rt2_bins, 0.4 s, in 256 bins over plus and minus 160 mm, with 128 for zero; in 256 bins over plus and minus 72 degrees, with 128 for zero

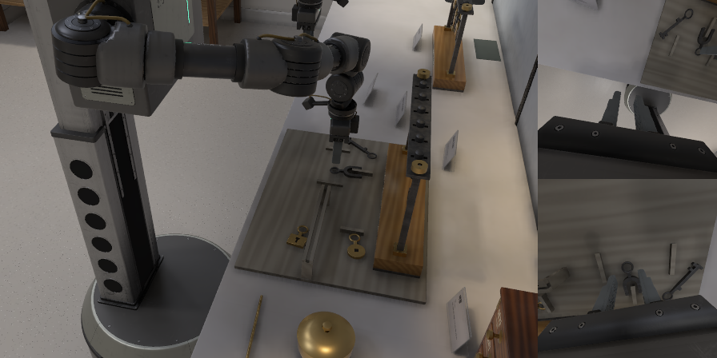R 501 95 810, -1 0 -100, -9 100 0, 37. L 375 330 982, 0 0 -100, -1 -100 0, 24. Base. Camera 578 -1038 1647, -17 75 -64, 97 23 1

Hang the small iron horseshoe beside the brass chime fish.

0 128 129 126 128 128 127 170 128 128 128 128 128 128 199 128 128 128
